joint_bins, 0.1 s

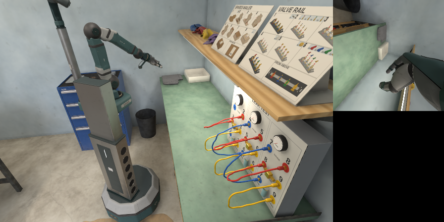R joints 19 -13 142 -9 -70, 478 -161 452, 37 -73 -57, 87 49 -7, 19, tips 15 23 124, 15 70 125, 6 43 74. Torso joints 780. Base. Camera -805 -915 909, 74 42 -52, 46 -88 -6

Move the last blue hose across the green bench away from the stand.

128 129 127 128 128 50 128 128 128 128 128 128 128 128 128 128 136 128 115
